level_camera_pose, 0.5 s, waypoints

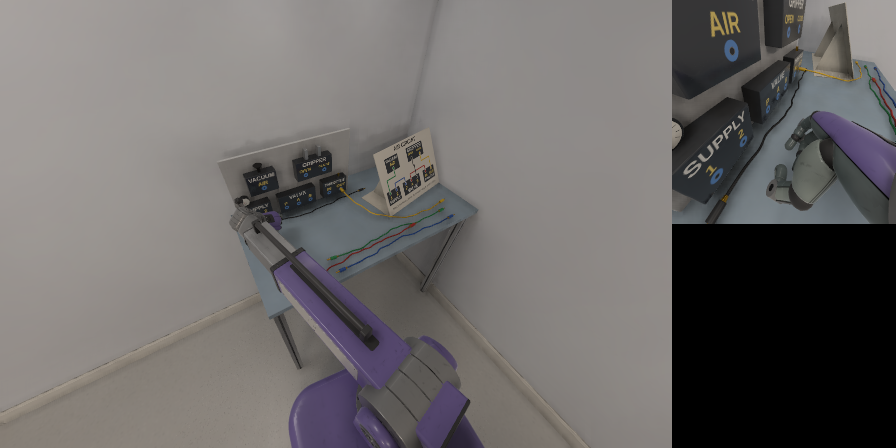R -280 703 681, -35 85 40, 84 10 53, 9, tips 17 28 104, 17 68 106, 6 36 86, -8 32 78, -18 32 70. Base. Camera 775, 0 72 70, 100 0 0
R430676420465585540584510553009t500500500i500500500m500500500r500500500l500500500 B500500500

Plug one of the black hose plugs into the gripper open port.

R408681419468584544584504554009t499500500i500499500m500499499
